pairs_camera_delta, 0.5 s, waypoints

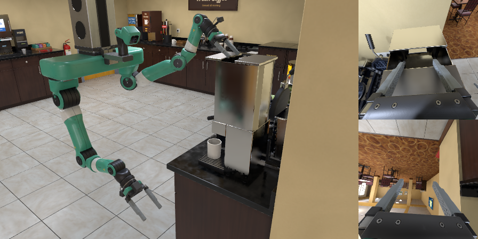R -115 381 1151, 66 70 -29, 64 -31 71, 80. L 259 -318 1352, 62 75 -23, -64 31 -71, 80. Base. Camera 862, -1 -92 -39

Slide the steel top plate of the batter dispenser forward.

R: position x=-1 y=+0 z=+0 rotation rx=+0.0 ry=+0.0 rz=+0.1 | L: position x=+8 y=+1 z=-5 rotation rx=+0.2 ry=+0.1 rz=+0.0 grip=-40 | base forward=+0 left=+0 turn_left=+0.0
